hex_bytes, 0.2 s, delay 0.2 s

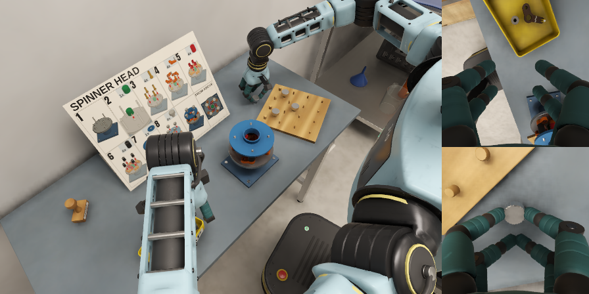R 83 711 716, -3 100 7, -92 0 -40, 19, tips 18 -18 130, 19 16 131, -19 6 127, -19 -5 126. L -90 564 224, 0 100 0, -50 0 86, 46, tips 19 31 131, 19 -31 131, -19 -32 131, -19 31 131. Base. Camera 739, -4 82 56, 100 5 0

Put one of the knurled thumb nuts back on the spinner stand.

80180F7167F7801772F6F800800800800800800800800800800800800800800800800800800974800800800800800800800800800800800800800800800
